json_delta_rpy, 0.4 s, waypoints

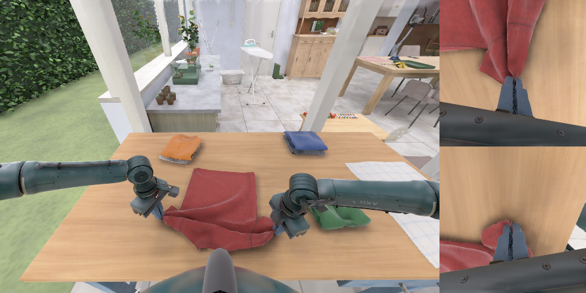R 349 -186 852, -1 7 -100, -96 -29 -1, 3. L 398 207 854, -8 -5 -100, -92 39 5, 3. Base. Head 0 39. Camera 115 0 1385, 78 0 -63, 0 -100 0

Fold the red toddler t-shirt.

{"right": {"position": {"x": 11.6, "y": -19.2, "z": -2.7}, "rotation": {"roll": 0.1, "pitch": 0.0, "yaw": 4.1}, "grip": 0.02}, "left": {"position": {"x": -19.5, "y": -9.9, "z": -2.9}, "rotation": {"roll": -1.5, "pitch": -2.5, "yaw": -1.3}, "grip": 0.02}, "head": {"pan": 0.0, "tilt": 0.1}}
